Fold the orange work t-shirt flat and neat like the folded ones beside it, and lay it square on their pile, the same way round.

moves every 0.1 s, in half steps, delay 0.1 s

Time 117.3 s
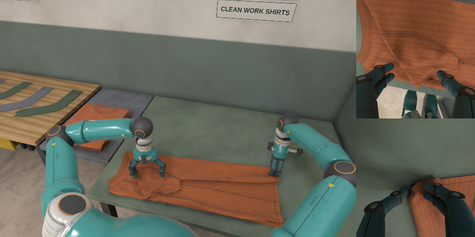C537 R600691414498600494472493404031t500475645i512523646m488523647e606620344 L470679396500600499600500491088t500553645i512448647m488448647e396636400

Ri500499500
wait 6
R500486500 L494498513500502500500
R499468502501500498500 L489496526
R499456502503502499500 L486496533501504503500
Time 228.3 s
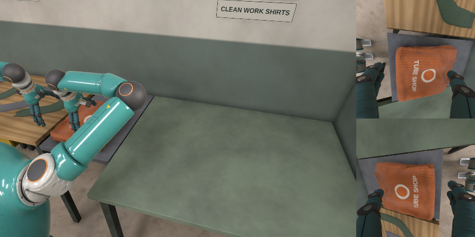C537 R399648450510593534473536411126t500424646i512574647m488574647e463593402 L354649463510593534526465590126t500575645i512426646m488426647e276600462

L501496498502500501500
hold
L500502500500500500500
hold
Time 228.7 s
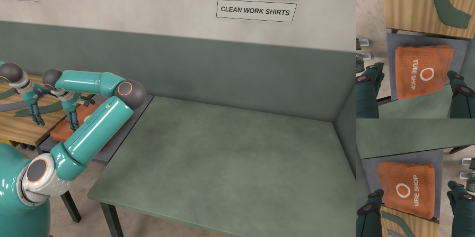C537 R399647449511593536473537411126t500424646i512574647m488574647e462592402 L354647462510593536526463589126t500575645i512426646m488426647e276599462

hold
hold
hold
hold
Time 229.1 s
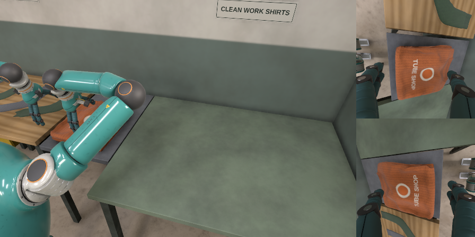C537 R399647449511593536473537411126t500424646i512574647m488574647e462592402 L354647462510593536526463589126t500575645i512426646m488426647e276600462

hold
hold
hold
hold
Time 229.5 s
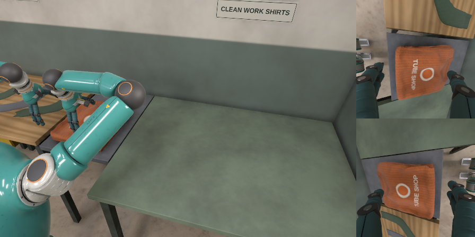C537 R399647449511593536473537411126t500424646i512574647m488574647e462592402 L354647462510593536526463589126t500575645i512426646m488426647e276600462

hold
hold
hold
hold
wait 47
done
